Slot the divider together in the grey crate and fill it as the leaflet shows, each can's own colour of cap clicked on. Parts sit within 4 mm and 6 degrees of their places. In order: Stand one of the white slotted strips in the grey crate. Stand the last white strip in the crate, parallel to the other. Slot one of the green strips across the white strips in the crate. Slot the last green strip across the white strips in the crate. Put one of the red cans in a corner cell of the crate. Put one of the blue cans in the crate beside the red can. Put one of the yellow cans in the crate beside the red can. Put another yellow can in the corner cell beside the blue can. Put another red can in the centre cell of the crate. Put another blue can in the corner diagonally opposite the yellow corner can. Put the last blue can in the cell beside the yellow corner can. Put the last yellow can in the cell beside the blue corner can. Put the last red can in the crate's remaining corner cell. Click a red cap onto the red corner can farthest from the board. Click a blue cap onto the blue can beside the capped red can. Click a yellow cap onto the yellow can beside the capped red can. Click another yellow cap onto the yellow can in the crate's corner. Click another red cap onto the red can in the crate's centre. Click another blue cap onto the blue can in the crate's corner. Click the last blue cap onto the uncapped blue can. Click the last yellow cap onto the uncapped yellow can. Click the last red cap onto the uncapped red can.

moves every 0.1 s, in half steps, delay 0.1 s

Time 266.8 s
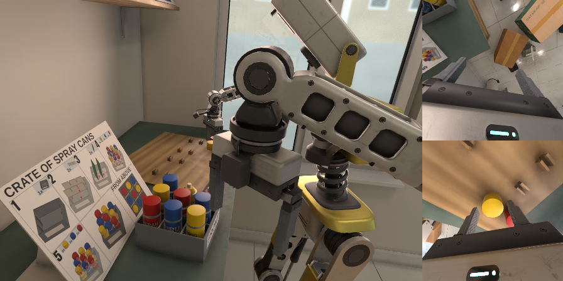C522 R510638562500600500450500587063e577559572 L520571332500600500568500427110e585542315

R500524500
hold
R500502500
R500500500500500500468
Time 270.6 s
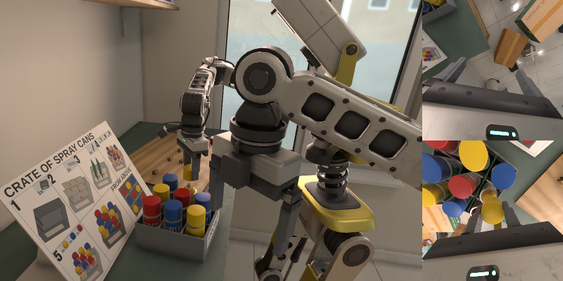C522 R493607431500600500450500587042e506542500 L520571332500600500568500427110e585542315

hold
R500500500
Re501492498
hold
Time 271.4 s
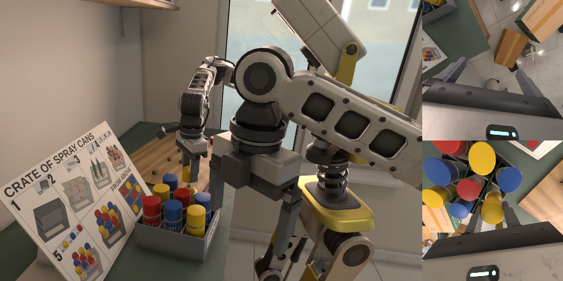C522 R493607429500600500450500587042e506541500 L520571332500600500568500427110e585542315

R500538503
R499540502502498501500
R500532500
R500524500500500500500
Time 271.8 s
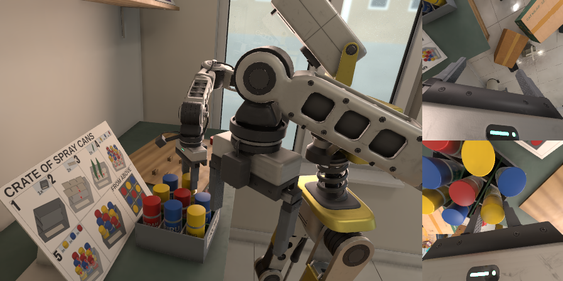C522 R493616430500600500449499586044e505545499 L520571332500600500568500427110e585542315

R500518500
R500516500
R500522500
R500526500
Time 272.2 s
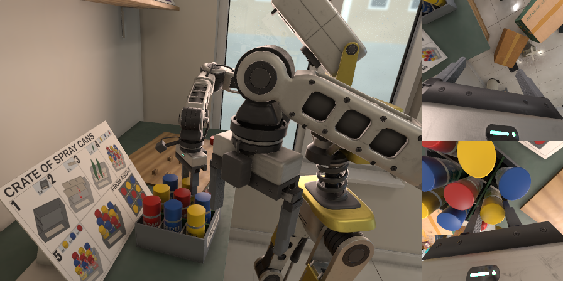C522 R493618430499600500450500586045e505546499 L520570333500600500568500427110e585542315

R500528500
R500530500
R500532500
R500530500
R502524501
R502516501
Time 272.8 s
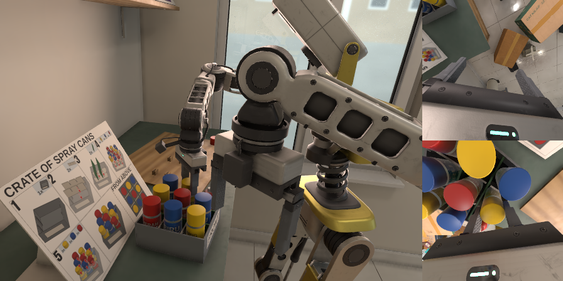C522 R493618430499600500450500586046e505546499 L520570333500600500568500427110e585542315

R500510500
R500506500
hold
hold
hold
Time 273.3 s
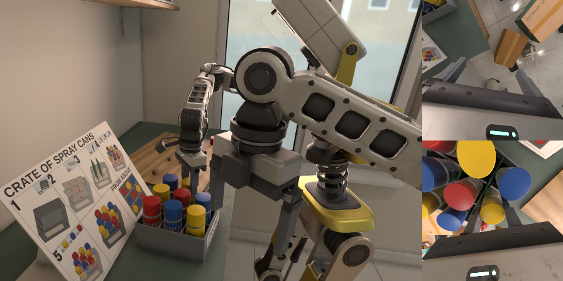C522 R493618430499600500450500586046e505546499 L520570332500600500569500427110e585542315

R500504500500500500510
hold
hold
hold
hold
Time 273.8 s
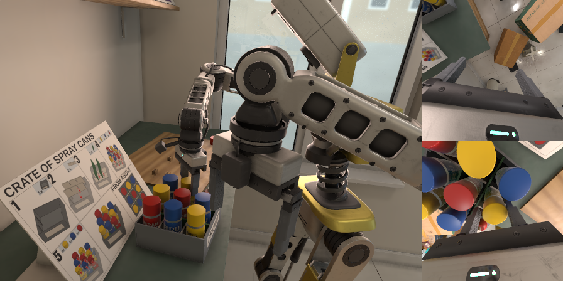C522 R493618430499600500450499586056e505546499 L520570332500600500568500427110e585542315

hold
R503486500
R502466504500500500507
R503444524
R506440551
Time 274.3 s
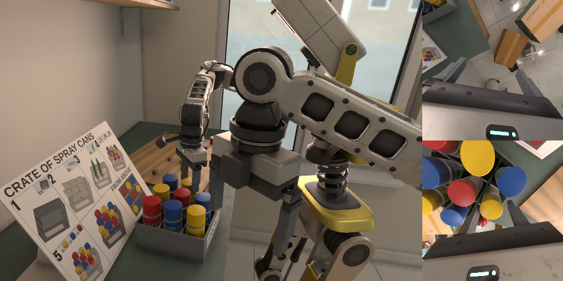C522 R493613431499600500450499586063e505544500 L520571332500600500568500427110e585542315

R509466577
R512496598
R514512605
R514516605e533504598
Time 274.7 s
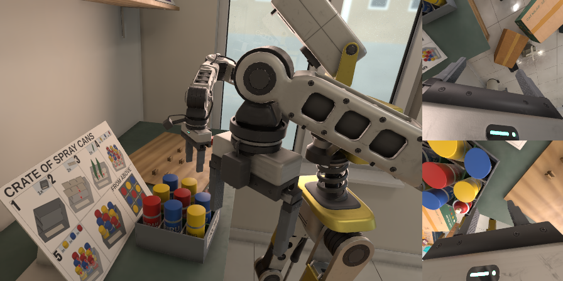C522 R496607449499600500450500586063e508540516 L520571332500600500568500427110e585542315

R514518605e542506598
R516516607e550510597
R514516605501500498500e557514593
R514516605e564520585
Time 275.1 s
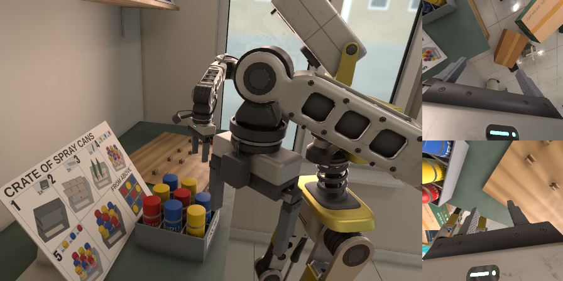C522 R499611475499600500450500586063e521543543 L520570332500600500568500427110e585542315

R514518605e572520582
R514516605
R514516605
R513516607
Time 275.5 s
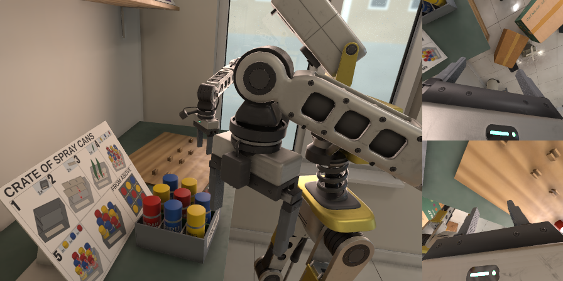C522 R502614496499600500450500586063e534546556 L520571332500600500568500427110e585542315

R514518608
R516516607501500498500
R514516605
R513516604
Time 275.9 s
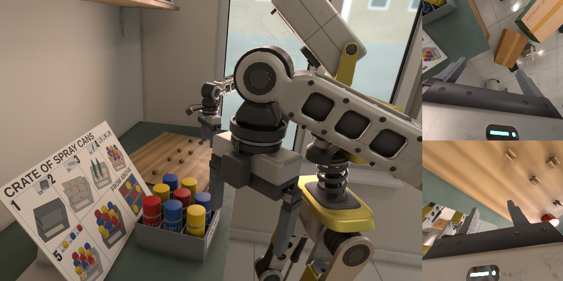C522 R506618522500600500450500586063e560554570 L520571332500600500568500427110e585542315

R514516605
R513516607e573524508
R514516605
R514516605
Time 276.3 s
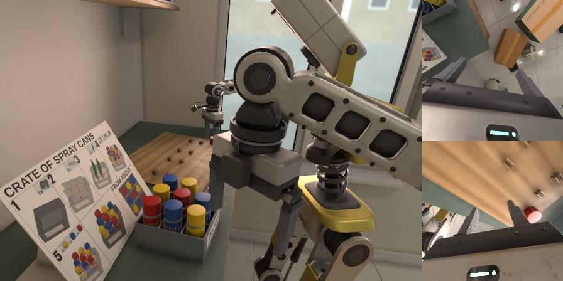C522 R509622546500600500450500586063e576559572 L520571332500600500568500427110e585542315

R514518605
R513520604
R511522597e523508498
R513524586e513512498
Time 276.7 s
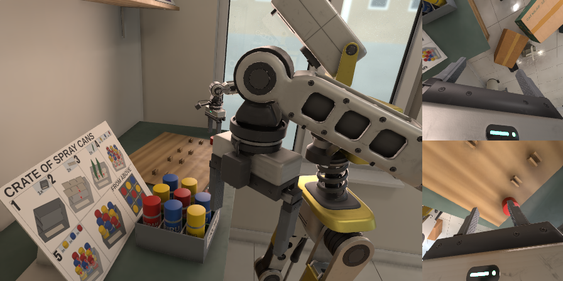C522 R513626568500600500450500586063e584561572 L520571332500600500568500427110e585542315

R507524559
R504520532
R501512514
hold
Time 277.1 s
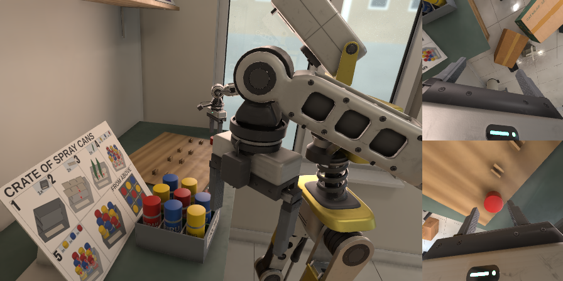C522 R514630577500600500450500586063e584561572 L520571332500600500568500427110e585542315

hold
hold
hold
R501510498
R503524500
